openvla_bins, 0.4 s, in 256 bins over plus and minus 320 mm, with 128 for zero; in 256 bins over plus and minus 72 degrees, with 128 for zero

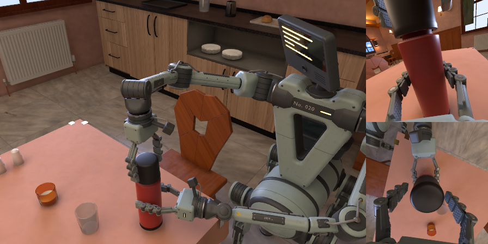R -104 132 858, 5 87 49, -52 44 -73, 96. L -116 227 922, -96 -15 22, 27 -51 82, 71. Camera 803, 1 -85 -53

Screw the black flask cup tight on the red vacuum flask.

128 128 128 131 75 101 211 128 128 128 128 128 128 128
